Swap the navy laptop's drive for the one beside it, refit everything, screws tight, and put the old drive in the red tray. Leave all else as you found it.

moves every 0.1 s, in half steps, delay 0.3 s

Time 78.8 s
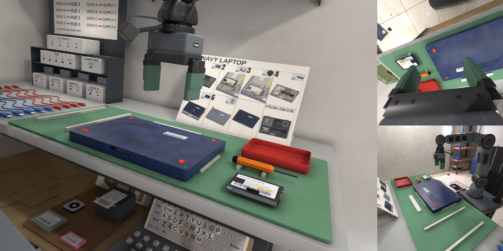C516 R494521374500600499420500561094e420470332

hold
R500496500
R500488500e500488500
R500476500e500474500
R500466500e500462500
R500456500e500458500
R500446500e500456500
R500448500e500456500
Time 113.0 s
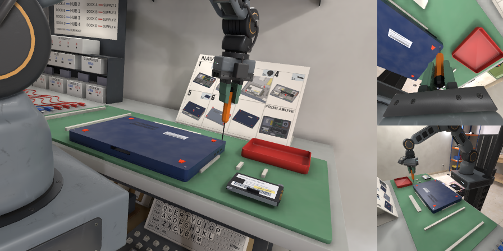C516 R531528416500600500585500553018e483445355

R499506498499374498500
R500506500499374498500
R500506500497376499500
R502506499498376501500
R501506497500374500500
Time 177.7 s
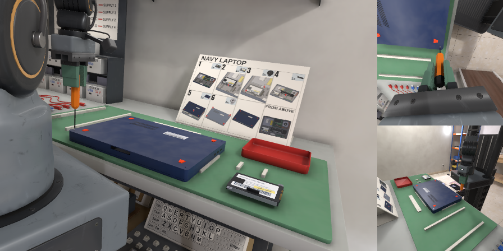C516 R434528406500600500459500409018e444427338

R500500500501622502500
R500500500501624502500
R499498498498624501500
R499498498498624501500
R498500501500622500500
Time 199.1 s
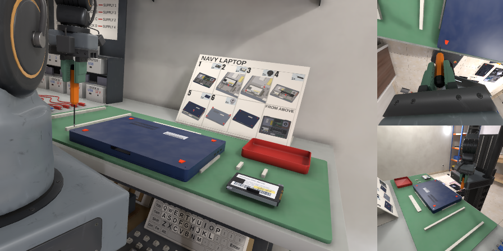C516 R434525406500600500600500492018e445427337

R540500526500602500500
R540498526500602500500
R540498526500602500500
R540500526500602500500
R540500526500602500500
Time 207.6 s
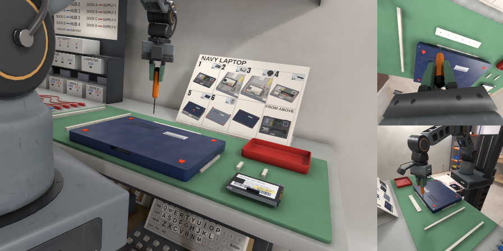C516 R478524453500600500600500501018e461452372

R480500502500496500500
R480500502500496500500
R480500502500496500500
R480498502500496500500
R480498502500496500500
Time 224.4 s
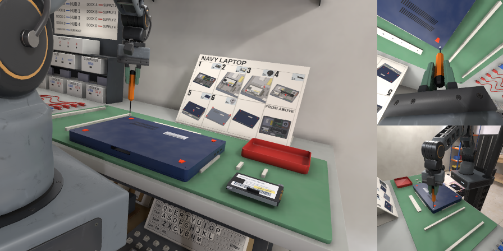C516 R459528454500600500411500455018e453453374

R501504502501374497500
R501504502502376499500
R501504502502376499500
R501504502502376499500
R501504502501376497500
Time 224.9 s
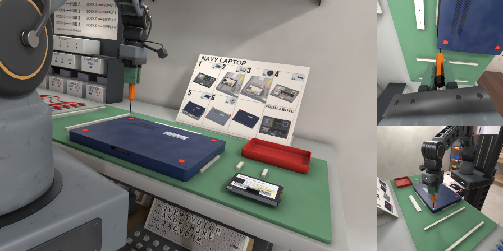C516 R459528454500600500503500400018e453453374

R501504502501374497500
R501504502500382500500
R501504502500426500500
R500504500500472500500
R500504500502494499500
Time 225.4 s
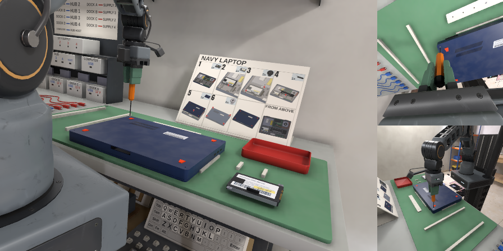C516 R459528455500600500590500457018e453453374

hold
hold
R501498502
R500494500500508500500
R500492500500550500500
R500494500500594500500
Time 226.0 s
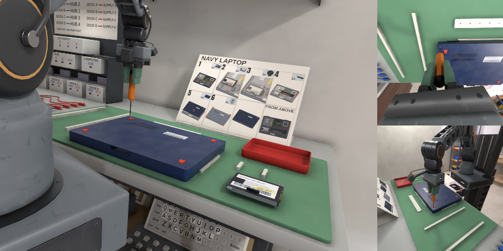C516 R459528455500600500595500469018e453453374

R502498499500618500500
R502500499500622500500
R502500499500622500500
R500498500500622500500
R499500498498624501500
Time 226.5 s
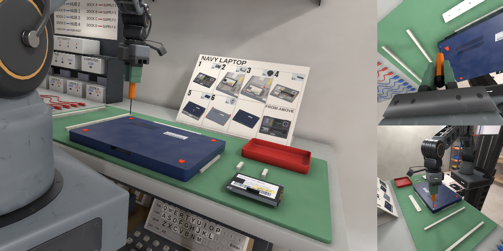C516 R459527454500600500554500416018e453453373

R499500498501624502500
R500500500501624502500
R500498500500622500500
R499500498498622501500
R499500498500624500500
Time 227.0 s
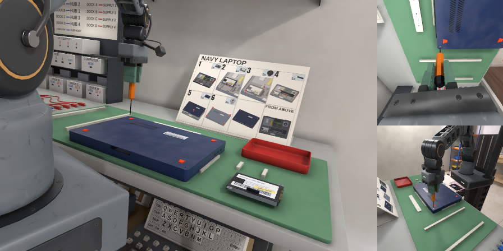C516 R459527454500600500448500415018e453452373

R499500498500624500500
R500498500501622502500
R500500500501622502500
R500500500500624500500
R498500501498624501500
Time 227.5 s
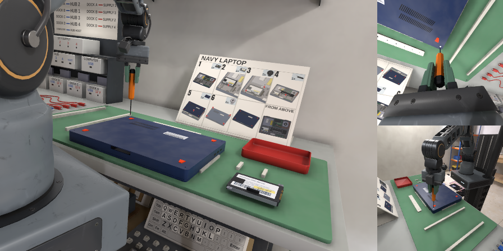C516 R459527454500600500400500509018e453452373

R498500501501624502500
R500500500501622502500
R500498500500622500500
R501498502500624500500
R501500502500624500500
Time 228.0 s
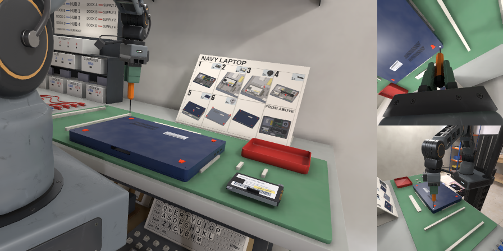C516 R459528454500600500466500594018e453452373

R500500500500622500500
R500500500500622500500
R501500502501624502500
R501500502501616502500
R502504499500574500500
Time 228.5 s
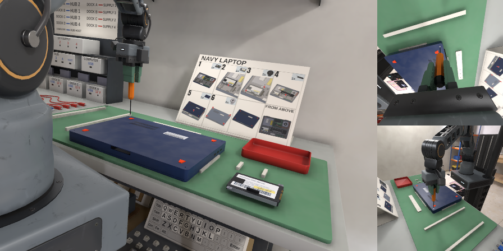C516 R459527454500600500561500579018e453453374

R500508500500520500500
R500508500500454500500
R500504500500406500500
R499504498500382500500
R499506498499376498500
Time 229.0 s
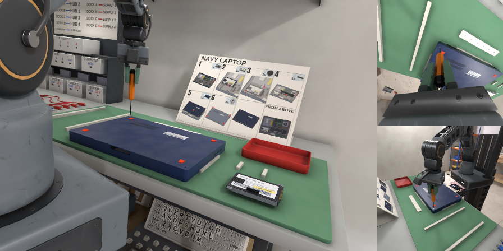C516 R459528455500600500598500520018e453453374

R499506498499374498500
R501506497499374498500
R502506499500374500500
R502506499499376498500
R502506499499376498500
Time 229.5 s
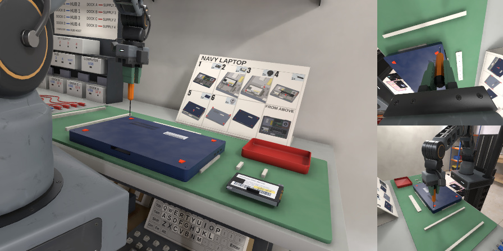C516 R459528455500600500530500595018e453453374

R502504499500376500500
R502504499500376500500
R502504499502374499500
R502504499501374497500
R503504501501376497500
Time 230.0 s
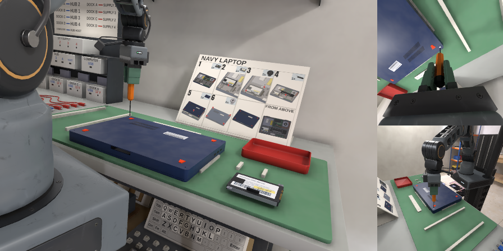C516 R459528454500600500436500577018e453453374

R503504501499376498500
R503504501499376498500
R503504501500376500500
R503504501502374499500
R501504502501374497500
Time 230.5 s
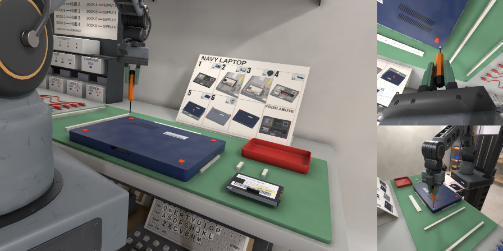C516 R459528454500600500406500465018e453453374

R501504502501376497500
R501504502501376497500
R501504502502376499500
R501504502502376499500
R501504502499374498500
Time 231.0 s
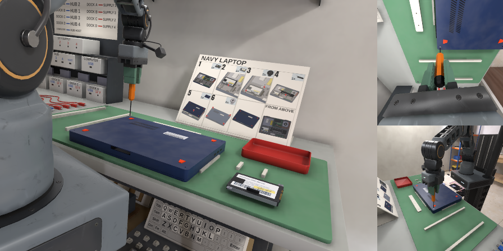C516 R459528454500600500491500400018e453453374

R501504502501374497500
R500504500502384499500
R500504500502426499500
R501504502500470500500
hold
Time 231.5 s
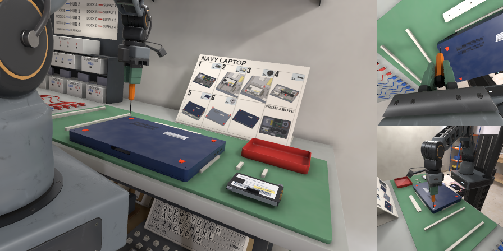C516 R459528455500600500586500448018e453453374

hold
R500498500
R500494500502508499500
R500492500500550500500
R502494499500594500500
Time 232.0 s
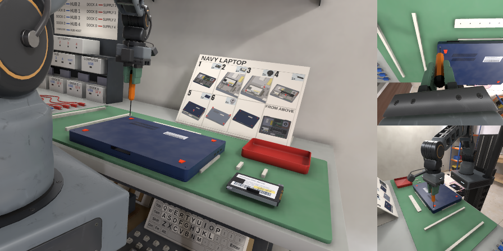C516 R459528455500600500595500469018e453453374

R502498499500618500500
R502500499500622500500
R500500500498624501500
R500500500498624501500
R501500497500622500500
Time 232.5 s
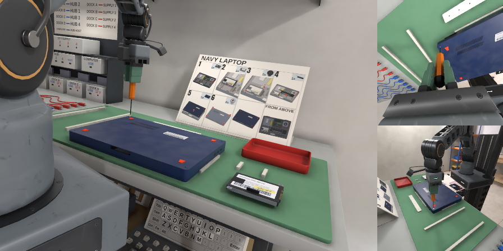C516 R459527455500600500554500416018e453453373

R501500497500622500500
R499498498500624500500
R500500500500624500500
R499500498501622502500
R499500498501622502500
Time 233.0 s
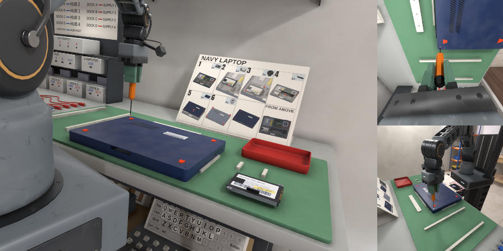C516 R459527454500600500448500414018e453453373

R500498500500624500500
R498500501498616501500
R498504501500574500500
R500508500500520500500
R502506499500454500500
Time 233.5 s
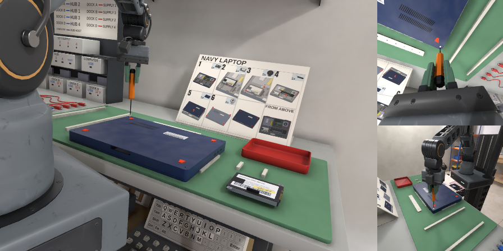C516 R459527454500600500400500509018e453453373

R502504499500406500500
R502504499500382500500
R500504500500378500500
R501504502500376500500
R501504502502376499500
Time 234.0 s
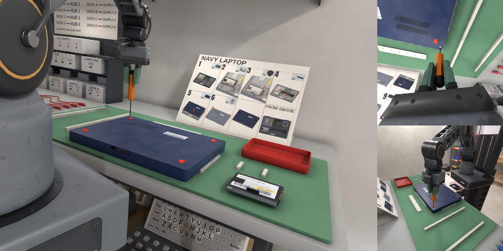C516 R459528454500600500401500486018e453453374

R500504500502376499500
R501504502501376497500
R501504502501376497500
R501504502502376499500
R501504502502376499500
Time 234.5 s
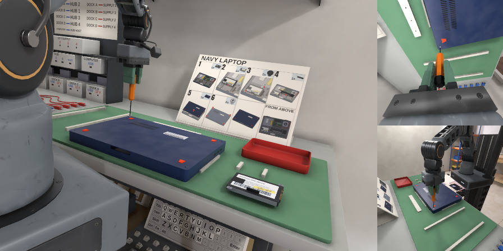C516 R459528454500600500469500405018e453453374

R501504502501376497500
R499504503501376497500
R500504500502384499500
R500502500500426500500
R500498500500472500500
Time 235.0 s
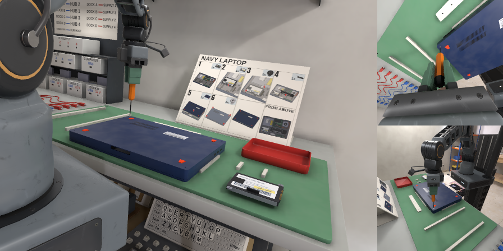C516 R459528455500600500573500431018e453453374

R501496502
R500494500
R500494500
R500492500
R500488500
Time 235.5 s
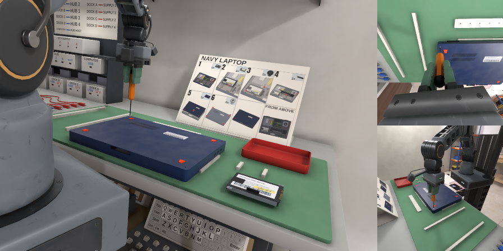C516 R459528455500600500595500469018e453453374

R500488500
R500492500
hold
hold
R502498499500546500500
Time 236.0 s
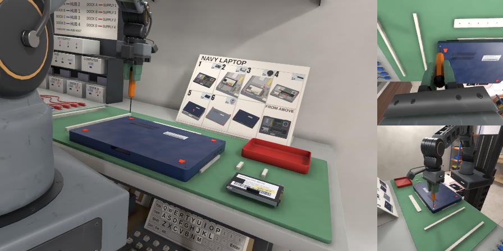C516 R459525455500600500595500469018e453453373

R502498499500592500500
R502500499500612500500
R501500497500614500500
R501500497500614500500
R499500498500614500500
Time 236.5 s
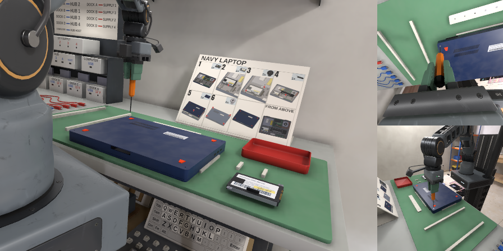C516 R459525455500600500574500432018e453452373

R500500500498614501500
R500500500498614501500
R502500499500614500500
R499500498500614500500
R499498498501614502500
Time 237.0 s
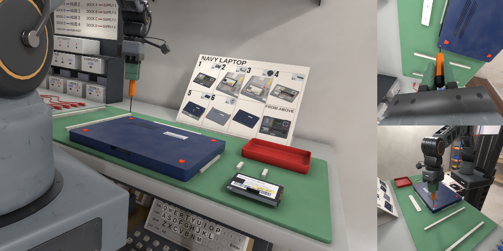C516 R459525454500600500489500401018e453452373

R499500498501614502500
R500500500500614500500
R500500500498614501500
R498500501498614501500
R499500498500614500500
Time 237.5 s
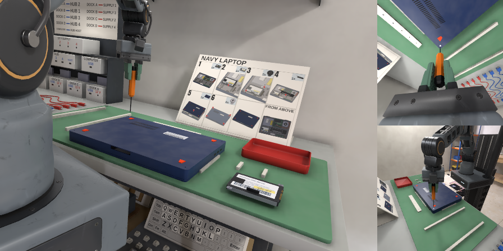C516 R459525454500600500405500469018e453452373

R499500498500614500500
R500498500500614500500
R501498502501614502500
R498500501501614502500
R498500501500614500500
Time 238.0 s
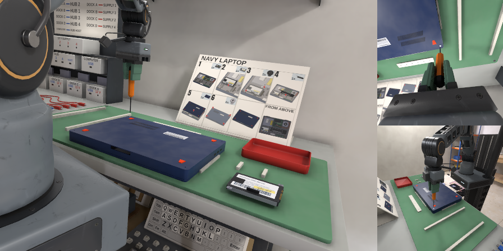C516 R459525454500600500425500566018e453452373

R500500500500614500500
R501500502500614500500
R501498502500614500500
R501500502500614500500
R500500500501614502500
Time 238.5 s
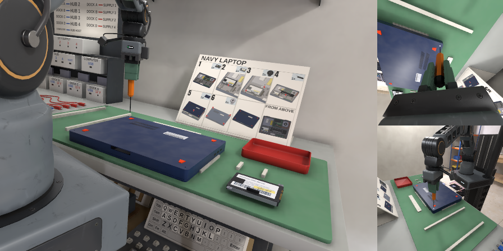C516 R459525454500600500518500598018e453452373

R502500499501616502500
R502498499500608500500
R500500500500568500500
R498500501500526500500
hold
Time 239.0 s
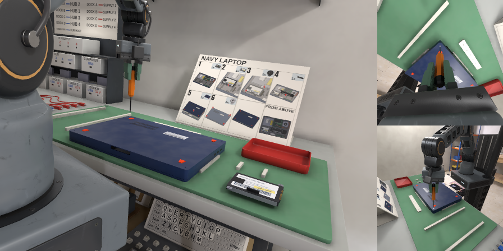C516 R459525455500600500594500534018e453452373

hold
hold
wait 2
R502504499
R501510497
R501514497
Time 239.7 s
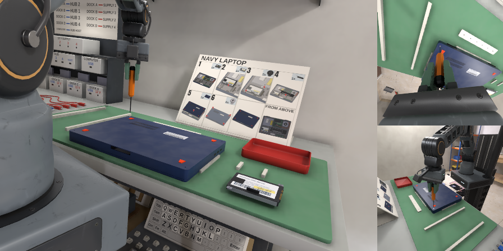C516 R459525455500600500599500514018e453452373

R500510500
R501508502
R500506500500492500500
R500504500500450500500
R500502500500406500500
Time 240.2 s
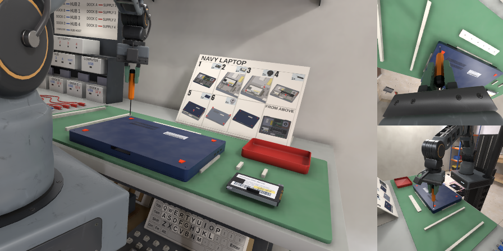C516 R459528454500600500599500514018e453453374

R499504498500382500500
R499504498500378500500
R499504498500378500500
R499504498499376498500
R499504498499376498500
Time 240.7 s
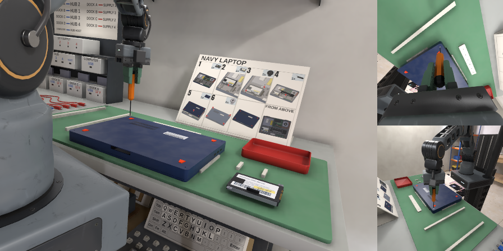C516 R459528454500600501560499580018e453453373

R501504497500376500500
R502504499498376501500
R502504499499378498500
R502504499499378498500
R502504499499376498500
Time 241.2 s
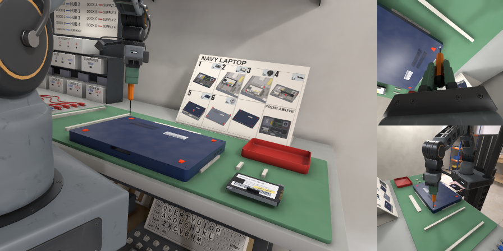C516 R459528454500600501453499589018e453452373

R502504499499376498500
R502504499499378498500
R502504499500378500500
R502504499500376500500
R502504499499376498500
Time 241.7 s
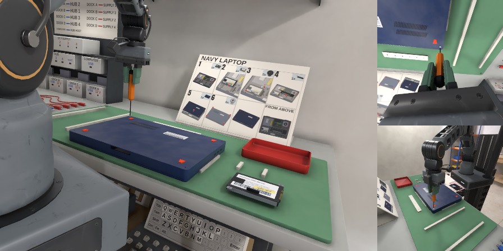C516 R459528454500600500400500497018e453453373

R500504500499376498500
R501504502499378498500
R500504500500378500500
R500504500502376499500
R500504500502376499500
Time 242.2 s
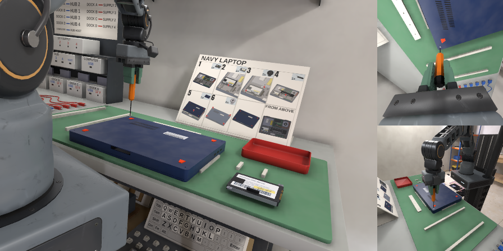C516 R459528454500600500459500409018e453453374

R499504503499376498500
R499504503499378498500
R498504501500378500500
R500504500502384499500
R500500500500426500500
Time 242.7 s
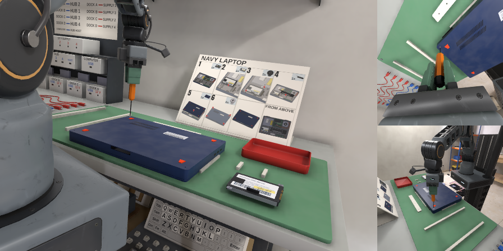C516 R459528454500600500565500424018e453453374

R500498500500472500500
R500496500
R500494500
R500492500
R500492500
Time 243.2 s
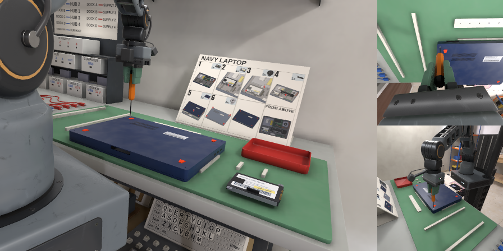C516 R459528454500600500595500469018e453453374

R500488500
R500486500
hold
hold
hold
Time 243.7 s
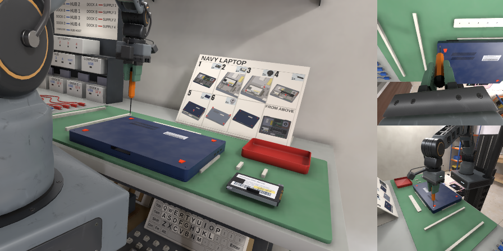C516 R459525455500600500595500469018e453452373

R525500500500540500500
R550498500500580500500
R579498502500596500500
R595496502500596500500
R604496502500598500500
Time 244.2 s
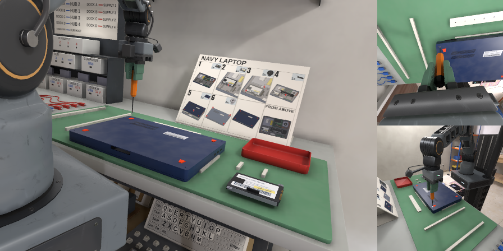C516 R464525454500600500583500444018e455452373

R603500500500598500500
R587510500500598500500
R564520501500598500500
R539526501500598500500
R521526500500592500500
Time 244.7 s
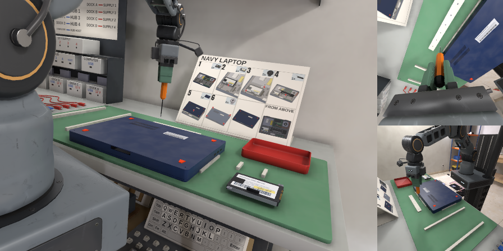C516 R489525454500600500508500400018e466458375

R506518499500558500500
hold
hold
R498498501500500500500
hold
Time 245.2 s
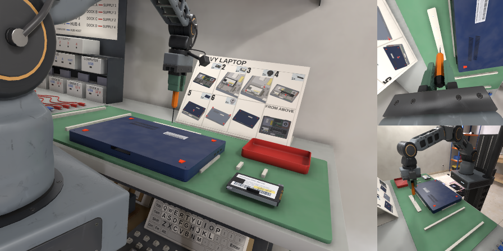C516 R495530454500600500449500414018e469461376

R500500500
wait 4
R500504500
R500508500
R500510500
R500508500
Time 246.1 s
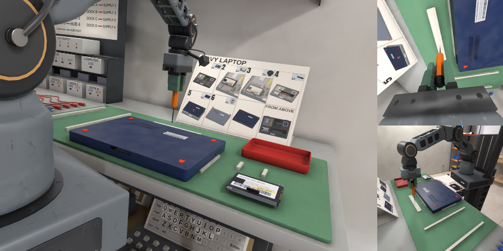C516 R495530454500600500449500414018e469461376

R500508500
R500506500
hold
hold
R502498499
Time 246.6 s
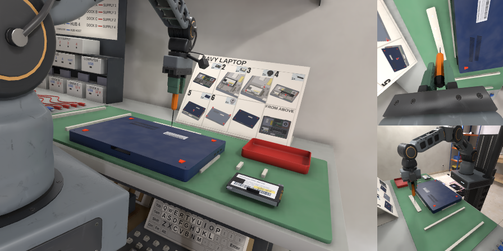C516 R495533455500600500449500414018e469462377

R502496499
R500492500
hold
R500498500
R500504500
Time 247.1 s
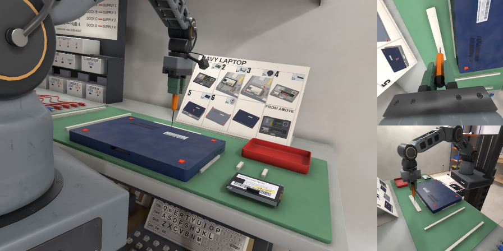C516 R495532454500600500449500414018e469461376

R500506500
R500506500
hold
hold
R500498500
